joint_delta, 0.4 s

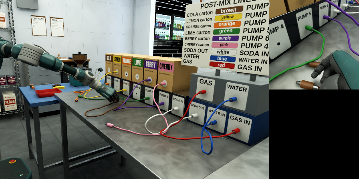R joints 77 79 -103 74 -143 29 -51, 582 -621 848, 62 14 -77, 21 -98 0, 14, tips 15 26 124, 15 68 125, 6 43 74, -10 40 66, -21 39 59. Torso joints 655. Base. Camera -190 -1548 1195, 70 68 -23, 70 -71 3

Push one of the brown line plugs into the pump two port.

R472479501473476481535501t500500500i500500500m500500500r500500499l500500500
